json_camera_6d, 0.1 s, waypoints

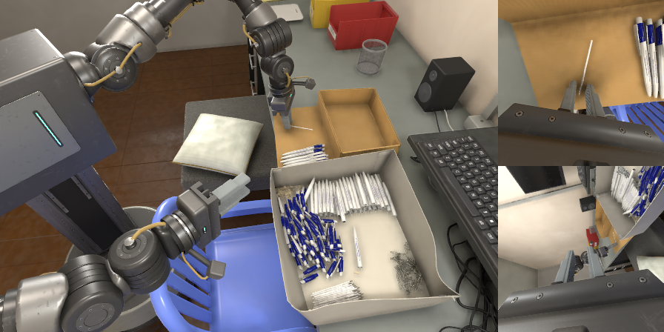R -13 37 546, 71 -50 49, -2 68 73, 24. L 127 -141 973, 24 66 71, -30 75 -59, 18. Camera 687, -4 -63 -78
{"right": {"position": [-0.013, 0.037, 0.546], "rotation": [0.701, 0.535, -0.472, -0.023, 0.678, 0.734], "gripper": 0.024}, "left": {"position": [0.127, -0.141, 0.973], "rotation": [0.924, 0.070, -0.376, -0.297, 0.749, -0.592], "gripper": 0.018}}

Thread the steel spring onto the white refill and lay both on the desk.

{"right": {"position": [-0.013, 0.037, 0.546], "rotation": [0.703, 0.533, -0.471, -0.021, 0.678, 0.735], "gripper": 0.024}, "left": {"position": [0.128, -0.143, 0.971], "rotation": [0.922, 0.078, -0.379, -0.307, 0.743, -0.595], "gripper": 0.018}}
